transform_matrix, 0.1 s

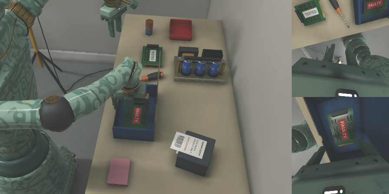R 556 -1 92, 0 9 -100, 100 -1 0, 105. L 463 274 238, 3 -5 -100, -45 -89 4, 34. Base. Camera 645 -707 951, -3 66 -75, 100 8 3
right matrix: 0.009 1.000 0.005 0.556 0.996 -0.009 0.088 -0.001 0.088 0.004 -0.996 0.092; gripper: 0.105
left matrix: 0.892 -0.451 0.026 0.463 -0.449 -0.892 -0.052 0.274 0.046 0.035 -0.998 0.238; gripper: 0.034
base: 0.000 0.000 0.000

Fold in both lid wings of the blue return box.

right matrix: 0.007 1.000 -0.005 0.539 0.975 -0.005 0.221 -0.052 0.221 -0.006 -0.975 0.110
left matrix: 0.750 -0.660 0.038 0.506 -0.656 -0.751 -0.076 0.263 0.079 0.032 -0.996 0.230
